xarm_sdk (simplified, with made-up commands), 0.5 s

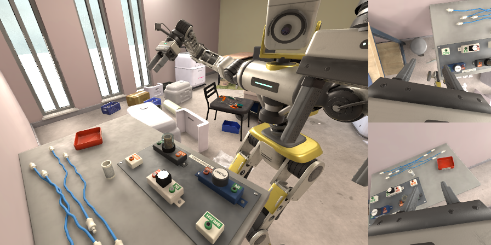R 425 -290 308, 75 13 -64, 16 -99 0, 56. L 391 340 303, 30 0 -95, 0 -100 0, 68. Base. Camera 593 416 426, -34 -81 -47, -91 40 -4
right.set_servo_cartesian([425.1, -290.0, 308.4, -179.9, -49.9, 9.4])
right.set_gripper_position(429)
left.set_servo_cartesian([391.4, 339.6, 302.5, -179.9, -17.4, 0.2])
left.set_gripper_position(522)
base.move(0.0, 0.0, 0.0)

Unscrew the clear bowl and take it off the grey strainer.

right.set_servo_cartesian([425.2, -289.7, 308.4, -180.0, -49.9, 9.4])
left.set_servo_cartesian([372.0, 380.1, 216.8, -180.0, -33.9, 0.1])
base.move(-0.1, 0.0, 0.0)
